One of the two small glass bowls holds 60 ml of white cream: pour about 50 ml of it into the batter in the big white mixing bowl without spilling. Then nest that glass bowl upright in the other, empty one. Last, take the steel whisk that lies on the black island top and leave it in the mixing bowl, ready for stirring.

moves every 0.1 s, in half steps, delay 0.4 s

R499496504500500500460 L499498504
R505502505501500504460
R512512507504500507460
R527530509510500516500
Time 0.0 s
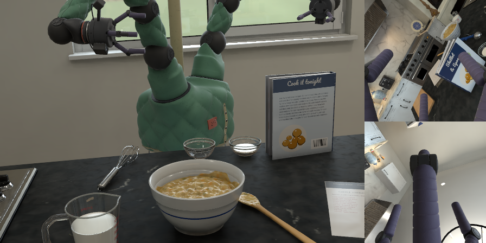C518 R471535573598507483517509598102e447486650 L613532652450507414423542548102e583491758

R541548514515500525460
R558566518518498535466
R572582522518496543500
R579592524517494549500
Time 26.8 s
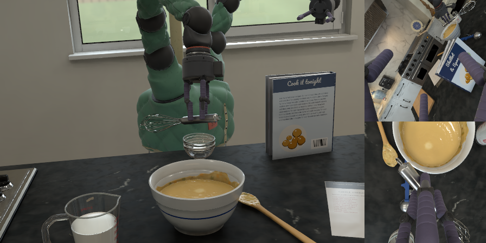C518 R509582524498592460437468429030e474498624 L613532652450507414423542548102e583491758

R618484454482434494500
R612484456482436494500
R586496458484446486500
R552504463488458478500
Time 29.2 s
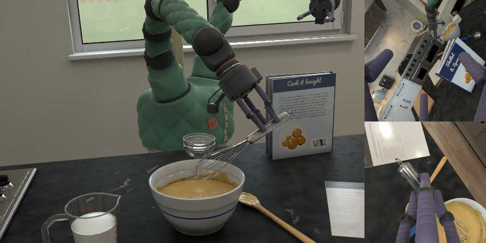C518 R545584503552575459498453412030e483517609 L613532652450507414423542548102e583491758

R474534497499500504500
R474530497499500504500
R477528498498500507500
R481524499
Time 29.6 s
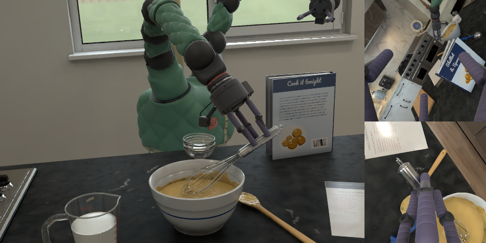C518 R539592502551575459499453412030e480520606 L613532652450507414423542548102e583491758

R485520500498500507500
R488514501
R492508500499500504500
hold
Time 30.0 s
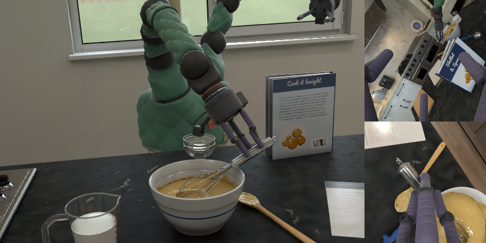C518 R535598501549576458500452412031e479522605 L613532652450507414423542548102e583491758

hold
R499496504
R499496504
hold
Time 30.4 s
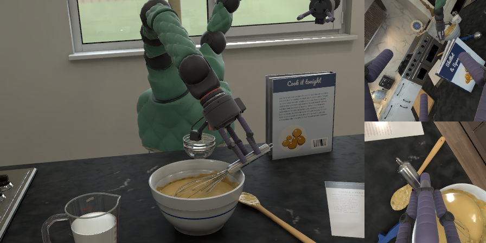C518 R533601500547578458501452412031e479524605 L613532652450507414423542548102e583491758

hold
R499496504500500500523
hold
hold
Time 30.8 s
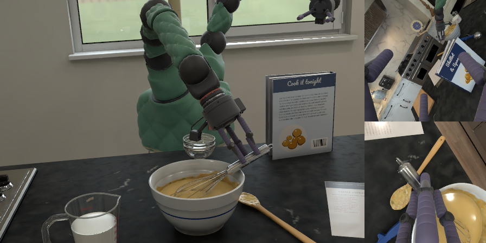C518 R533601500547578458501452412031e479524605 L613532652450507414423542548102e583491758

hold
hold
hold
hold
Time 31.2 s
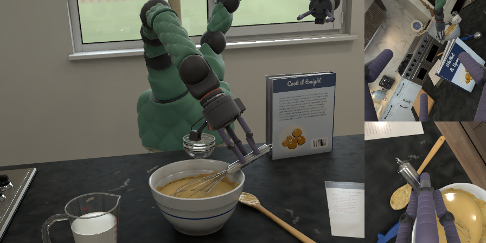C518 R533601500547578458501452412041e479524605 L613532652450507414423542548102e583491758

R496486507
R489472513
R480452524
R469434537498502501500
